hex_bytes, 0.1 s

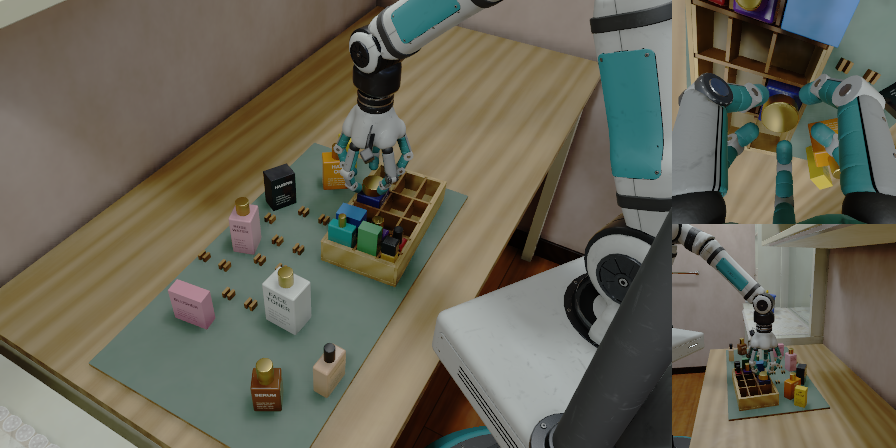R 70 676 846, 1 100 1, -45 0 89, 57, tips 0 -36 146, 34 -11 146, 22 30 146, -21 29 147, -34 -11 146. Base. Camera 1545, 1 69 73, 100 -1 0

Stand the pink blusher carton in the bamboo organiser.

8F77B179A8007FF8A38928008008008008008007FB7F17F6800800800800800800800800800
